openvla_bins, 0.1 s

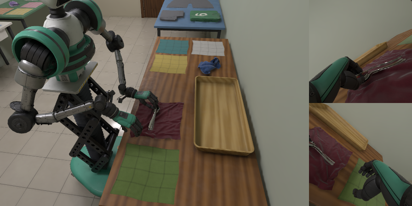R -111 134 1031, 12 75 65, 98 1 -19, 50, tips 15 14 124, 21 79 125, 4 79 125, -13 80 122, -28 81 110. L -6 27 1277, 62 72 30, -72 37 59, 0, tips 16 -42 123, 21 -56 125, 4 -57 124, -12 -62 121, -28 -55 109. Base. Camera 1680, -3 -75 -66

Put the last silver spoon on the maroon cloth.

128 128 128 128 128 128 132 128 128 128 128 128 128 128 128 128 128 128 128 128 128 128 128 128 128 128 128 129 0 128 131 129 128 126 129 128 128 128 128 128 128 128 128 128 128 128 128
